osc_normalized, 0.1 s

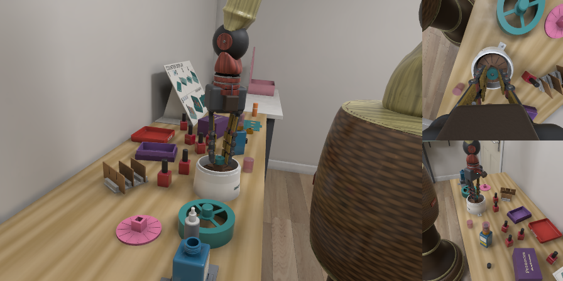R 433 85 105, 1 0 -100, 60 80 1, 27. Base. Camera 94 646 382, 52 -78 -34, -82 -57 7

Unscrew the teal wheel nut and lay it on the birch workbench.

[0.000, 0.000, 0.000, 0.000, 0.000, 0.000, 0.44, 0.000, 0.000, 0.000]
